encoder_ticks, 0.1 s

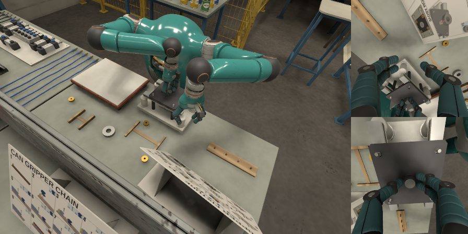R joints 129 24 -69 101 -72 92 115, 322 115 151, -2 1 -100, -99 14 2, 26, tips 0 -22 145, 12 21 146, -12 22 147. L joints 127 80 -80 99 -68 100 -1, 490 263 211, 0 0 -100, 65 -76 0, 46, tips 0 32 145, 12 -31 146, -12 -31 147. Torso joints 407. Base. Camera 914 345 765, -59 -18 -79, -40 91 8
3521,2321,1259,3195,1228,3094,3355,26,0,-22,145,12,21,146,-12,22,147,3497,2959,1134,3172,1274,3183,2038,46,0,32,145,12,-31,146,-12,-31,147,407,0,0,2048

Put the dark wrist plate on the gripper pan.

3520,2321,1258,3195,1228,3094,3354,75,0,-54,144,12,44,146,-12,44,147,3497,2959,1134,3171,1274,3184,2038,46,0,32,145,12,-31,146,-12,-31,146,407,0,0,2048
